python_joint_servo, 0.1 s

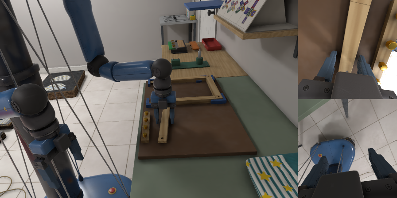R joints 10 -29 138 2 -100 -10, 278 -245 107, 15 0 -99, 0 -100 0, 94. L joints -11 2 100 0 -102 -66, 439 146 37, 0 0 -100, -97 -23 0, 50. Torso joints 731. Base. Camera 689 -564 555, -35 80 -48, 93 36 -9
right.servo_j([0.176, -0.514, 2.411, 0.028, -1.746, -0.167])
right.gripper.move(0.094)
left.servo_j([-0.191, 0.030, 1.741, 0.001, -1.773, -1.150])
left.gripper.move(0.050)
torso.move(0.731)
base.move(0.000, 0.000, 0.000)

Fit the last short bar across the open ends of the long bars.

right.servo_j([0.175, -0.514, 2.411, 0.027, -1.747, -0.166])
left.gripper.move(0.010)
